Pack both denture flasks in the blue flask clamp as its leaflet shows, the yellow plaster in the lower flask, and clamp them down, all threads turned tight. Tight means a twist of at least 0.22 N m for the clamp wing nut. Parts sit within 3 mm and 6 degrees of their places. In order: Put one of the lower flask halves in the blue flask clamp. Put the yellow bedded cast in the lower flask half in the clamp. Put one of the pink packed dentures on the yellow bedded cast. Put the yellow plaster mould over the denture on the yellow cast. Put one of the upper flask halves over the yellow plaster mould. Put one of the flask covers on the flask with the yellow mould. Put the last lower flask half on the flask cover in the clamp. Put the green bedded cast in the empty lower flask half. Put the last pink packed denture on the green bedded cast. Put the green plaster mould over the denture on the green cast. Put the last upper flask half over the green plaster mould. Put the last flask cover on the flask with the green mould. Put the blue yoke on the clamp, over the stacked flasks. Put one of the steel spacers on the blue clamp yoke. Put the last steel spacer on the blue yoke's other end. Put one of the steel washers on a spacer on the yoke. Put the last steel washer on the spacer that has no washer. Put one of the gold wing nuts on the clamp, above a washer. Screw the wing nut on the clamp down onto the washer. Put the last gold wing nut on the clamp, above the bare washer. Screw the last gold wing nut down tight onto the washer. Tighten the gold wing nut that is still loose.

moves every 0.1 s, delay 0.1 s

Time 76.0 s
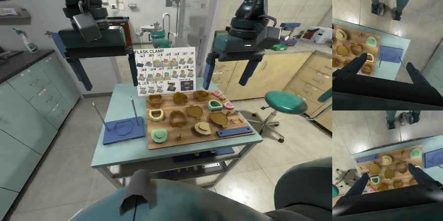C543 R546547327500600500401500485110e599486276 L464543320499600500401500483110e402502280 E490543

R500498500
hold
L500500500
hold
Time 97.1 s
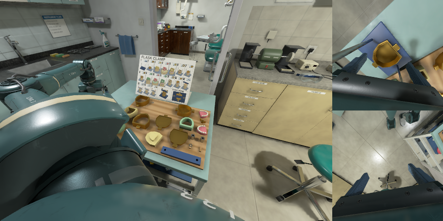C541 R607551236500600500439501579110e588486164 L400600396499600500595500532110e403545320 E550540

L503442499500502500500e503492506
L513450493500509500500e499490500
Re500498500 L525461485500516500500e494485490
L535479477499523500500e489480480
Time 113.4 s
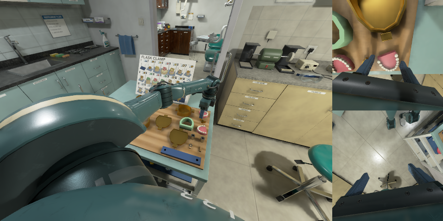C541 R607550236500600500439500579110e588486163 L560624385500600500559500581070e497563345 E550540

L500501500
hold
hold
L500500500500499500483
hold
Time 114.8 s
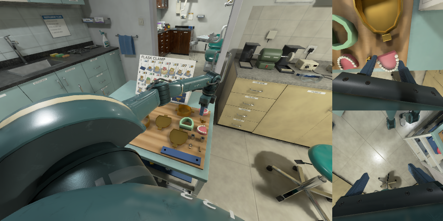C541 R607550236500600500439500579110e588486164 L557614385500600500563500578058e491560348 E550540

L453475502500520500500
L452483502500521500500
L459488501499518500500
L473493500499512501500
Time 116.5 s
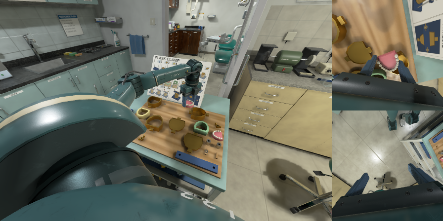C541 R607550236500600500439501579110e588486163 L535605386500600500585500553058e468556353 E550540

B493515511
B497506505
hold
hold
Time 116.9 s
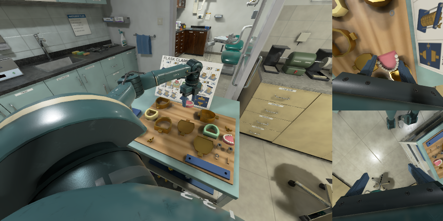C541 R607550236501600500439501579110e588486163 L535605386500600500585500553058e468556353 E550540

hold
hold
hold
hold
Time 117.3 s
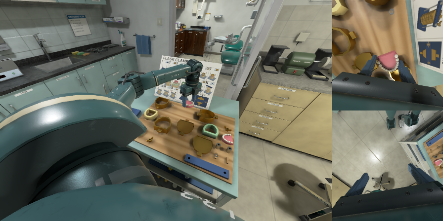C541 R607550236500600500439501579110e588486163 L535605386500600500585500553058e468556353 E550540

L492497500500503500500
L482493501500508500500
L467486501500514500500
L454480501500520500500
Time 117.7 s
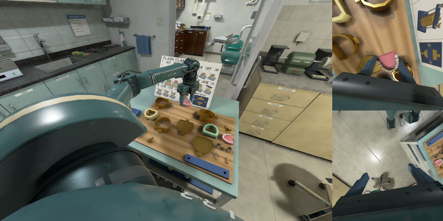C541 R607550236500600500439500579110e588486163 L530603387500600500589500546058e464556353 E550540

L446477502500523500500
L444477502499524501500
L444477502499525501500
L443477502500525501500
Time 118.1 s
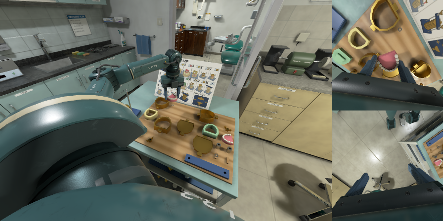C541 R607550236500600500439500579110e588486163 L504592388500600500600500509058e441548350 E550540

L443476502500525500500
L443476502500525500500
L443477502500525501500
L444477502500525501500
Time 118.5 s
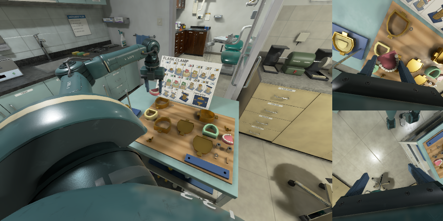C541 R607550236500600500439500579110e588486163 L480582389499600500596501473058e424540341 E550540

L444476503499525500500
L443477503499525500500
L442480502500525501500
L441485502501526501500e480491478
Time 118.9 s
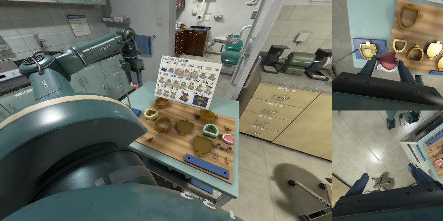C541 R607550236500600500439500579110e588486163 L455572391499600500580500440058e413533332 E550540

L442494502500525501500
L447506502499523501500
L463524502500517501500
L481539501500509500500
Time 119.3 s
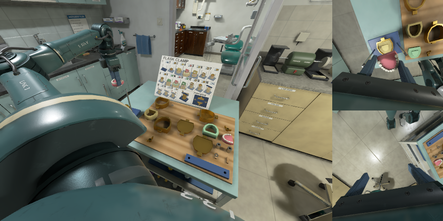C541 R607550236500600500439500579110e588486164 L434575392499600500557501418058e406530324 E550540

L493546500500504500500
L498547501
L500547500e500505501
L501546500e502506504
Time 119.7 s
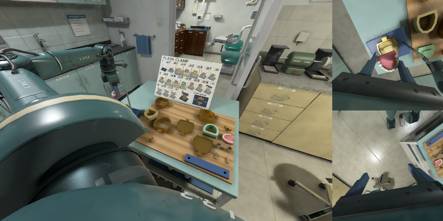C541 R607550236500600500439500579110e588486163 L432595392499600500554500416058e405531323 E550540

L501540500e503504505
L500532500e503505505
L500520500e502503503
L500511500
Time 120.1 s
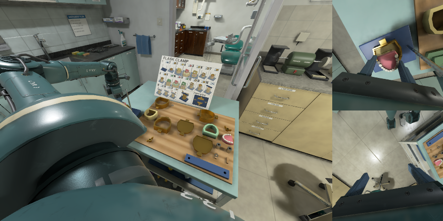C541 R607550236500600500439501579110e588486163 L432609392499600500554501416058e407533325 E550540

hold
hold
hold
hold
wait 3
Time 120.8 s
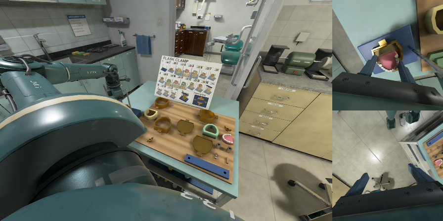C541 R607550236500600500439500579110e588486163 L432610392499600500554501416058e407533325 E550540

L501500500
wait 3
L500501500
L500503500499499500500
L500505500
L499506500
L499506500
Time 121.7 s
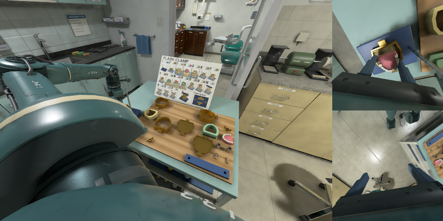C541 R607550236500600500439501579110e588486163 L433611392499600499555500417058e408533326 E550540

L500506500
L500506500
L500506500
L500505500
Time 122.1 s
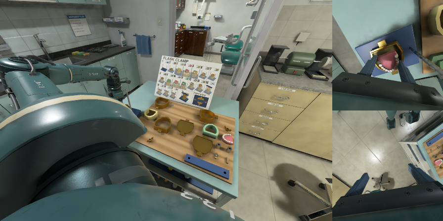C541 R607550236500600500439501579110e588486163 L432614392499600499555500417058e408534327 E550540

L500503500
L500502500
hold
hold
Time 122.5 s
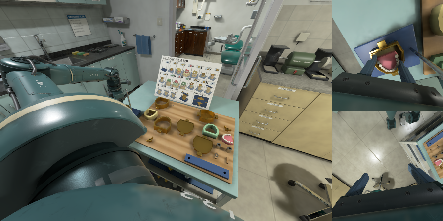C541 R607550236500600500439500579110e588486164 L432615392499600499555500417058e408534327 E550540

L500500500
hold
L500500500500500500512
hold
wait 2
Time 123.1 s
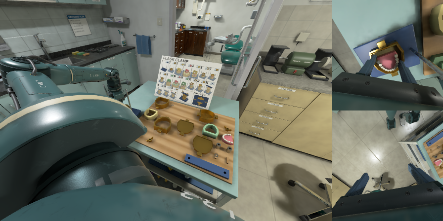C541 R607550236500600500439500579110e588486164 L432615393498600500555501417067e408534327 E550540

hold
hold
L501493499
L501481499
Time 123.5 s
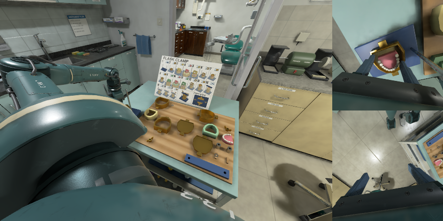C541 R607550236500600500439501579110e588486163 L432614392499600499555500417070e408534327 E550540

L500463500
L500449500
L500440500e494497491
L502438499
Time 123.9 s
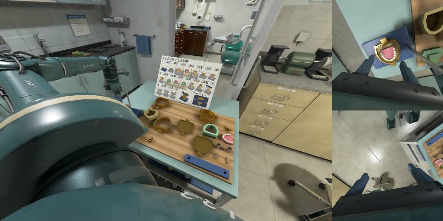C541 R607550236500600500439501579110e588486164 L432595392499600499555500417070e406531323 E550540

L511441499
L523450498500501500500
L541471497500503500500
L555494496500503500500
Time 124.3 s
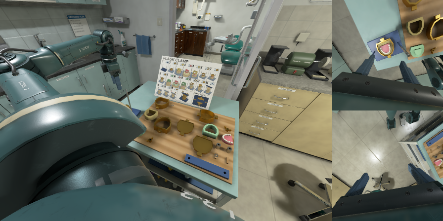C541 R607550236500600500439501579110e588486164 L442574391499600500554501416070e408531326 E550540

L559515496499503499500
L556528496500503499500
L551538496500503499500
L546544496500503499500
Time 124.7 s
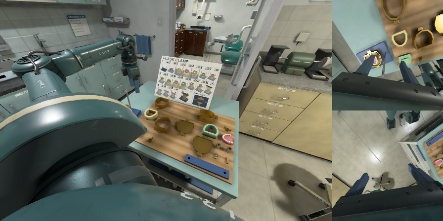C541 R607550236500600500439501579110e588486164 L463582389499600500550501414070e413534332 E550540

L537550497
L528554498500502500500
L517551498
L508543499
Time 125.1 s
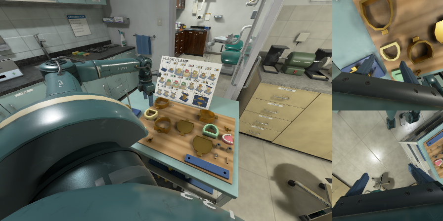C541 R607550236500600500439501579110e588486163 L478606388499600500547500412070e422540340 E550540

L502528500
L500515500
hold
L500501500
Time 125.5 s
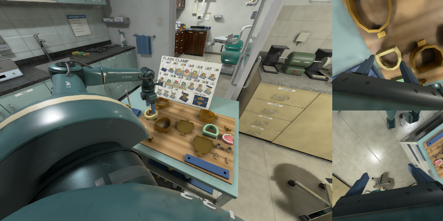C541 R607550236500600500439500579110e588486163 L479614388500600500548500412070e423541341 E550540

hold
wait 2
L499502499500500500525
L499505498500499500500
L499510497
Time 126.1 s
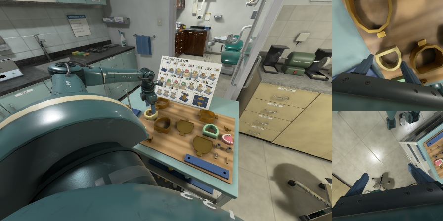C541 R607550236500600500439500579110e588486164 L478615388500600500548500412081e423541341 E550540

L500513497
L500515499
L500516500
L500512500
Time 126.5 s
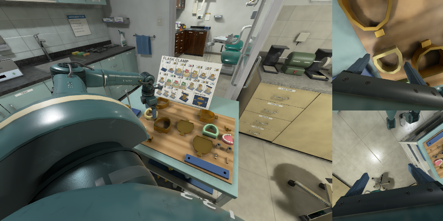C541 R607550236500600500439500579110e588486164 L478621387500600500548500412095e424543341 E550540

L500507500
hold
hold
hold
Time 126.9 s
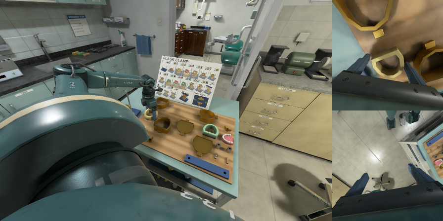C541 R607550236500600500439501579110e588486164 L478623387500600500548500412095e424543341 E550540

L500500500500499500481
hold
hold
hold
hold
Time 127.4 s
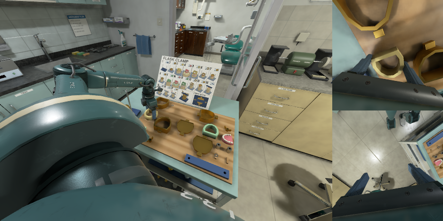C541 R607550236500600500439501579110e588486164 L478623387500600500549500413084e424543341 E550540

hold
L500500500500500500504
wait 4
L500493500
L500485500
L500473500
L500462500
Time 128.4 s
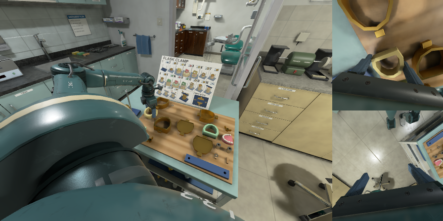C541 R607550236500600500439501579110e588486163 L478617387500600500549500413084e423541340 E550540

L500456500
L499454500
L496452500
L492449501
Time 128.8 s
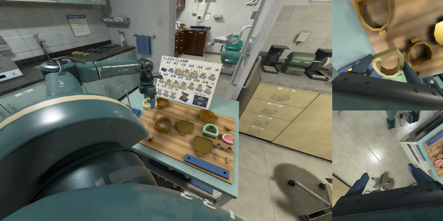C541 R607550236500600500439501579110e588486163 L477598387500600500549500413084e420538338 E550540

L485448502
L477448503500499500500e492498494
L465453505500498500500
L456461506499498500500
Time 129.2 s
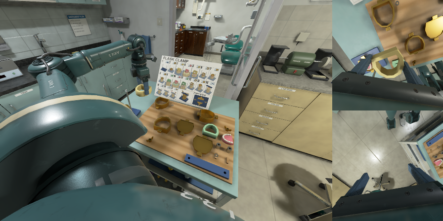C541 R607550236500600500439500579110e588486163 L468576388500600500550500413084e416536335 E550540

L448472506499498501500
L444483507500497501500
L444497507500497500500e484495482
L448510506500498500500
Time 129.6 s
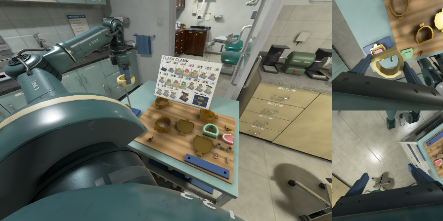C541 R607550236500600500439500579110e588486164 L445568391500600499553499415084e410533328 E550540

L462526505500498501500
L477539503
L490545501
L497545500
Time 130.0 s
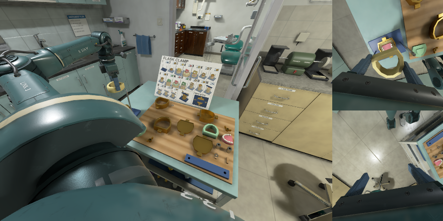C541 R607550236500600500439501579110e588486163 L434581393499600499555499416084e406532324 E550540

L500545500
L500544500
L500538500e502506504
L500531500
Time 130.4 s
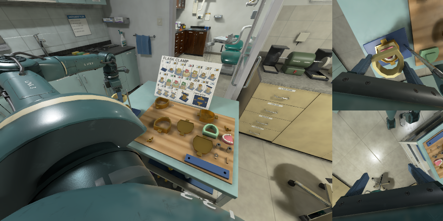C541 R607550236500600500439500579110e588486163 L433602393499600499555499416084e407533325 E550540

L501519500
L500510499
L500503500
L500501500
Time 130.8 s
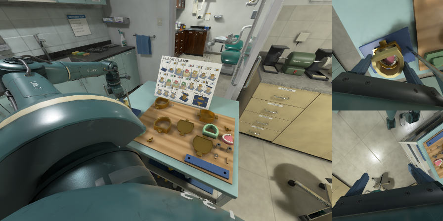C541 R607550236500600500439500579110e588486163 L433608393499600499555500416084e407534326 E550540

hold
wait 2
L500500500
L499503501500499499500
L499505501
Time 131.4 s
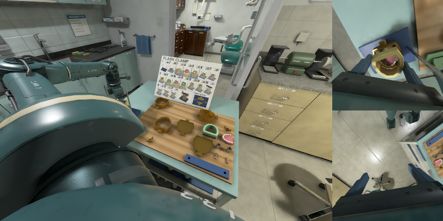C541 R607550236500600500439500579110e588486163 L433608393500600499555499417084e407534326 E550540

L500505501
L500505501
L500505500
L500506499
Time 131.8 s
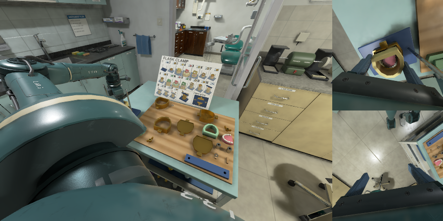C541 R607550236500600500439501579110e588486163 L433611393500600499555499417084e408534326 E550540

L500506500
L500505500
L500505500
L500505500
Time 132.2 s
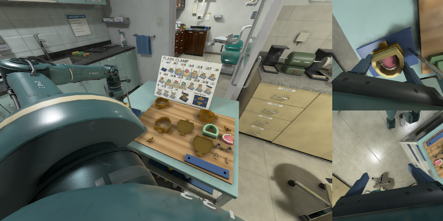C541 R607550236500600500439501579110e588486163 L433613393500600499555499417084e408534327 E550540

L500505500
L500505501
L500503501
L500501501
